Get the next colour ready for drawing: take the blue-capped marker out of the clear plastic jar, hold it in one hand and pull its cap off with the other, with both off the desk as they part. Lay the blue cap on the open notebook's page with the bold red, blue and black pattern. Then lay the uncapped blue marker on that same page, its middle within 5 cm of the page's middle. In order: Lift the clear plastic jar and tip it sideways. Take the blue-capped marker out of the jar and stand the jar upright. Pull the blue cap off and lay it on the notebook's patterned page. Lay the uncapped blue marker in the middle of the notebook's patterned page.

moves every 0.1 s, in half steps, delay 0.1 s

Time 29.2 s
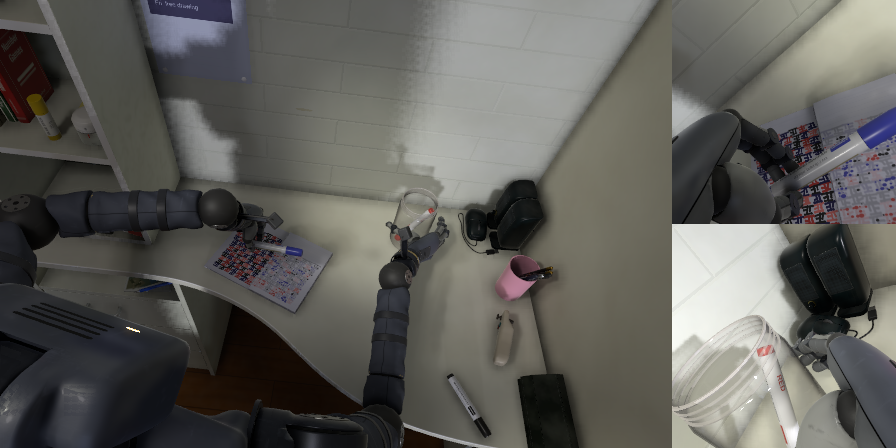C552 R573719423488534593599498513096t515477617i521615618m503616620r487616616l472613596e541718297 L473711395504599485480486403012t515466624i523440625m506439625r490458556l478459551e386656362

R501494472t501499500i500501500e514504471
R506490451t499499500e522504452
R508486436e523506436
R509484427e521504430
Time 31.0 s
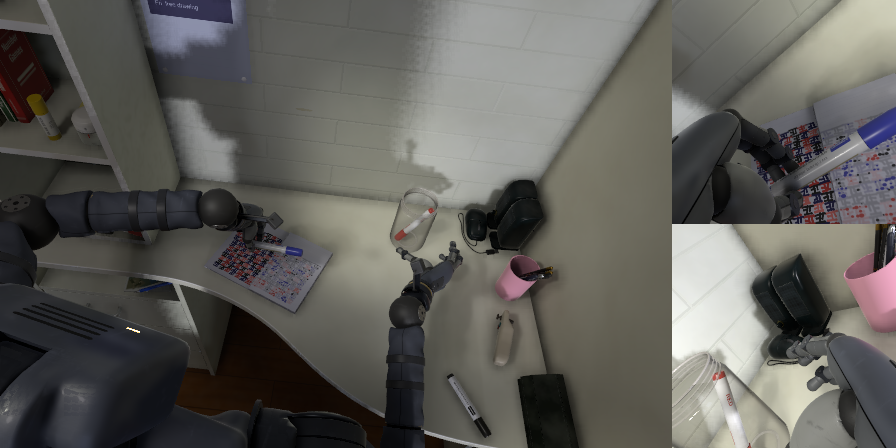C552 R576714399488534593599498513096t515484621i523608623m505611623r487560607l474573606e548719274 L473711395504599485480486403012t515466624i523439625m506439625r490458556l478459551e386656362

Rr502490471l503481462
Rl500499482
Rr500501497l500501496
Rr500500498l500501498
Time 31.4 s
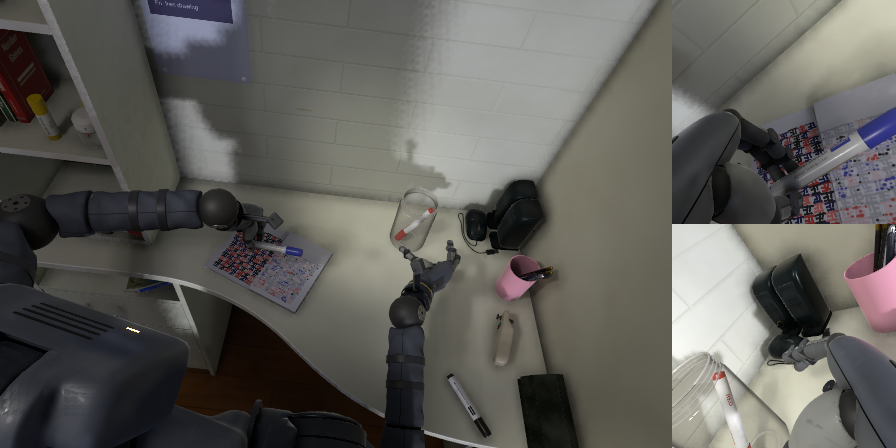C552 R576714399488534593599499513096t515488623i524606624m506606625r490540568l478539561e548719274 L473711395504599485480486403012t515466624i523439625m506439625r490458556l478459551e386656362

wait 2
Rl501500499
hold
R494498498499498497500t500512501i500489501m500493500
R478494493498494492500t500517501i500484501m500488500
R463490488495488485500t500516501i500486501m500488500
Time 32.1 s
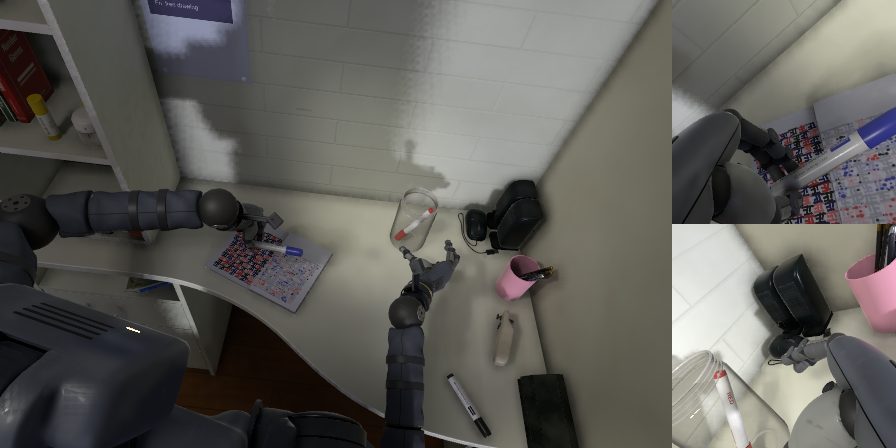C552 R574714399487535593599496515084t515498624i524595625m506600625r490540566l479539560e548718273 L473711395504599485480486403012t515466624i523439625m506439625r490458556l478459551e386656362

R448484485493484478500t500514500i500487500m500488500e521488475
R437482483491480473500t500514500i500487500m500488500e527484472
R431480481490478472500t500513500i500488500m500488500
R429480480490478472500t500510500i500489500m500488500
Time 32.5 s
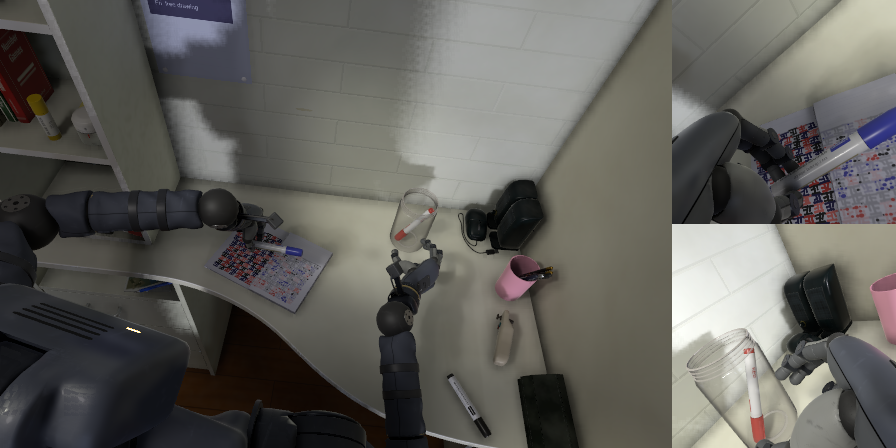C552 R561711395482544588593479529051t515516624i524579625m506584625r490540566l479539560e553716268 L473711395504599485480486403012t515466624i523440625m506439625r490458556l478459551e386656362

R431480481490478472500t500502500i500495500m500488500
R431482481490478472500t500501500i500496500m500495500e534476488
R431480481490476472500t500498500i500499500
R431478481490476472500t501504500i500497500m500499500r500500499
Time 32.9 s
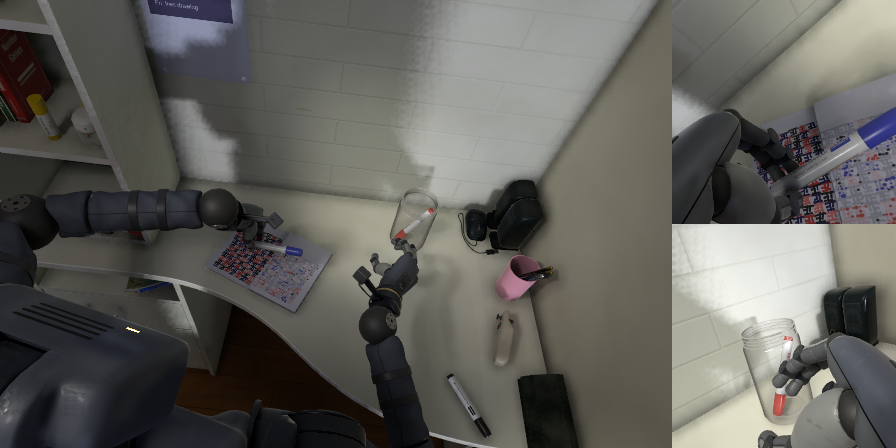C552 R546707391479555581581463546040t515519624i524573625m506575625r490540566l479539560e559711266 L473711395504599485480486403012t515466624i523439625m506439625r490458556l478459551e386656362

R429480480490478472500t500501500i500499500r500501500
R428480482490478472500t500503500i500498500
R428480482490478472500t500501500i500501500m500498500e528478523
R429480480490478472500m500499500e526478529
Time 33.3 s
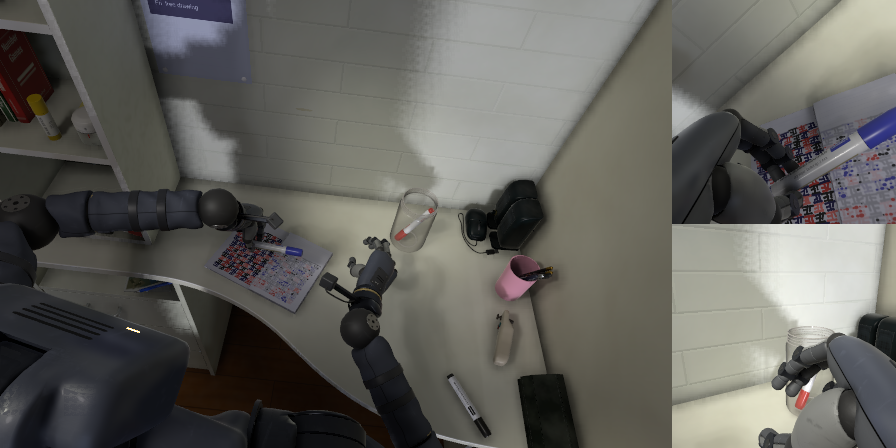C552 R530703386479565573563452561036t515521624i524571625m506573625r490541566l479539559e565707269 L473711395504599485480486403012t515466624i523439625m506439625r490458556l478459551e386656362

R431480481490478472500e519484534
R428478482491476473500r500499500e513488539
R428478482491476473500e507492545
R428480482490478472500e500496552
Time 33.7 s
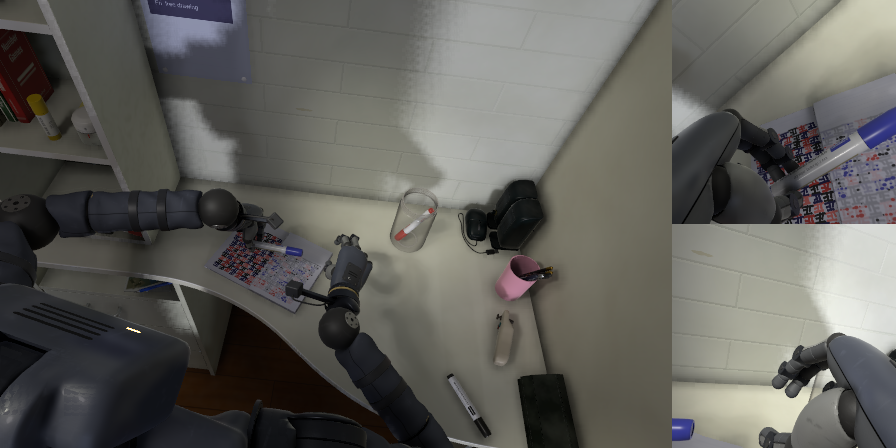C552 R517700382482573566544446572036t515522624i524572625m506572625r490540566l479539559e567705275 L473711395504599485480486403012t515466624i523440625m506439625r490458556l478459551e386656362

R428482482490478472500
R427480481490478472500
R427480481490478472500
R428480482490478472500
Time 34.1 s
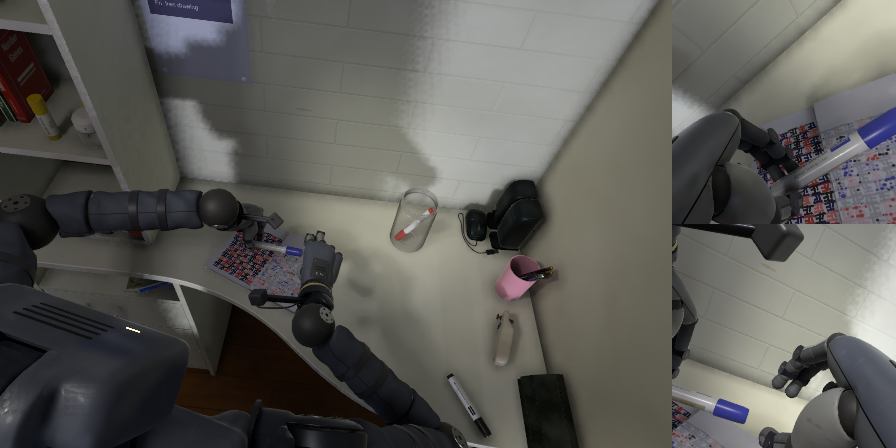C552 R502696378489581558520445581036t515522624i524572625m506572625r490540566l479539559e565705287 L473711395504599485480486403012t515466624i523439625m506439625r490458556l478459551e386656362

R433482483490478475500
R440484485491480477500e465498568 L497496493498496499500
R455488488492486483500e472496554 L489488481496490502500
R472492491495492490500e480498535 L480480468494484506500
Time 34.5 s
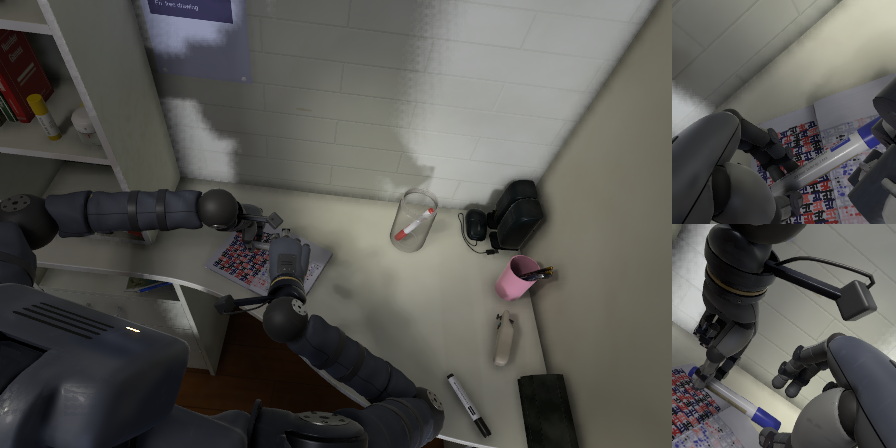C552 R488692374497586551496449586036t515522624i524572625m506572625r490540566l479539559e555706305 L472710393504599484483485403012t515466624i523439625m506439625r490458556l478459551e385656362

L472474455491480506500
R498500499 L467472448488476507500
R500500500 L467470448488474507500
L470474454490478508500
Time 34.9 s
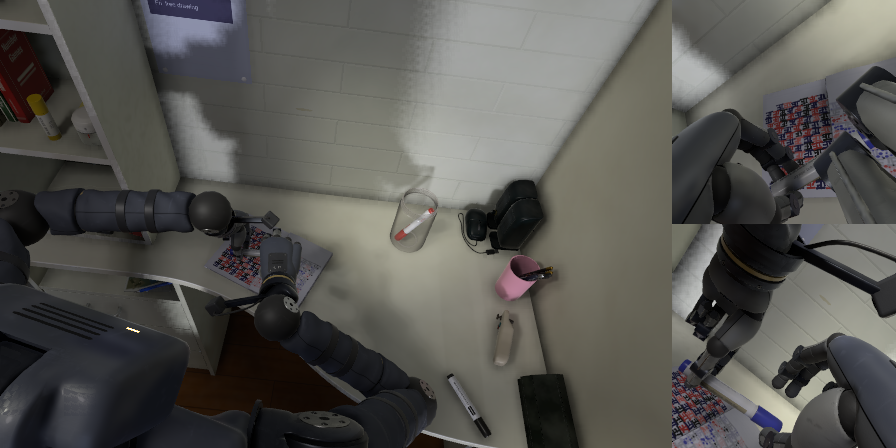C552 R486692373498587550494450586036t515522624i524572625m506572625r490540566l479539559e554706307 L465704383503597478501478403012t515466624i523440625m506439625r490458556l478459551e383653362

L477480466494484506500
L485488479495490504500
hold
L498498499
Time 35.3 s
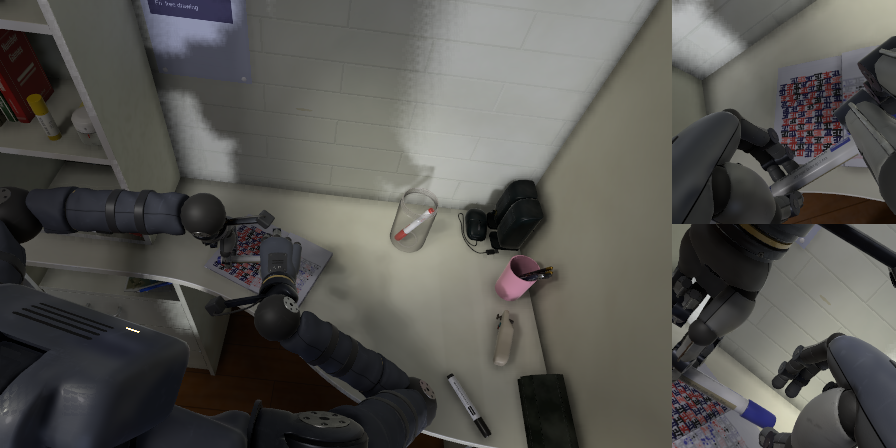C552 R486692373498587550494450586036t515522624i524572625m506572625r490540566l479539559e554706307 L462701377502597475509475404012t515466624i523439625m506439625r490458556l478459551e382652362

hold
hold
R494508506500498500500t500502500i500499500m500499500
R490518512501496503500t500506499i500497499m500497499r500501498l500500499
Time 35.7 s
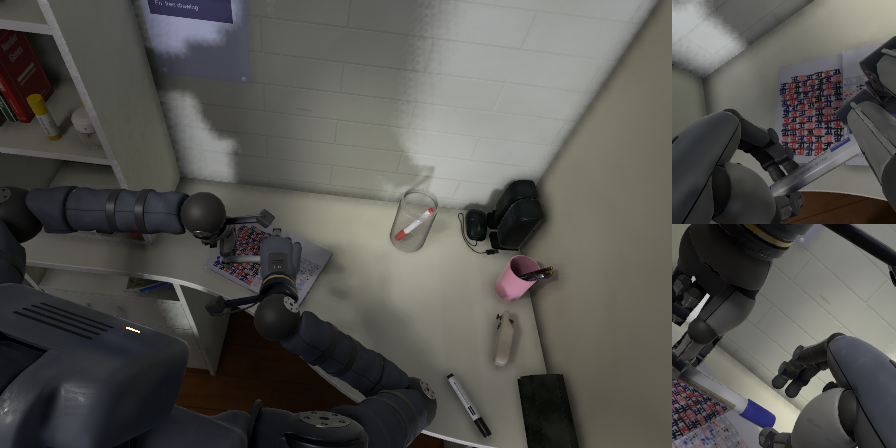C552 R486692373498587550494450586036t515522624i524572625m506572625r490540566l479539559e554706307 L462701377502597474509474404012t515466624i523439625m506439625r490458556l478459551e382651362

R487526516501494503500t500501500i500499500m500499500r500501500l500500501
R486528517501494503500t500505499i500497499m500497499r500500499l500500499
R492528516t500499500i500501500m501500500r500500501l500500501
R496524514t500504500i500499500m500498500r500500499l500500499
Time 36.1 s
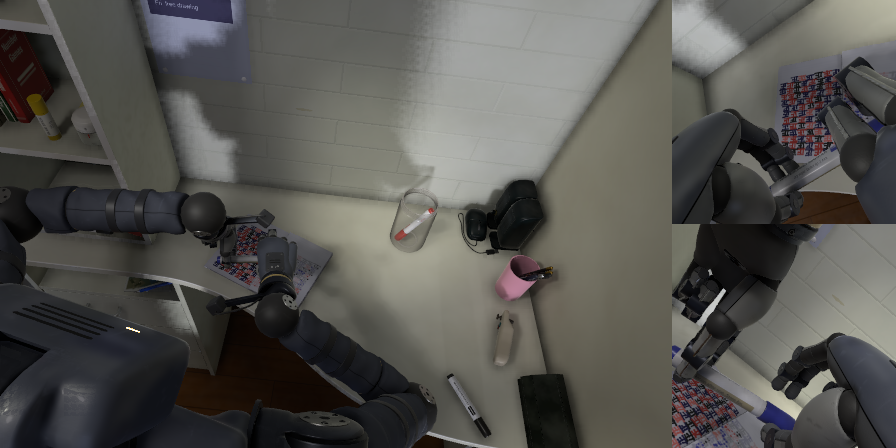C552 R483698377494586550491450586029t515526624i524570625m506570625r490540565l479539559e554707304 L462701377502597474509474404012t515466624i523439625m506439625r490458556l478459551e382651362

R498518511t500498501m500500501r500500501l500500501
R498512506t500501500i500500501m500499500l501500500
Rt500498500i500499500l500500501
hold
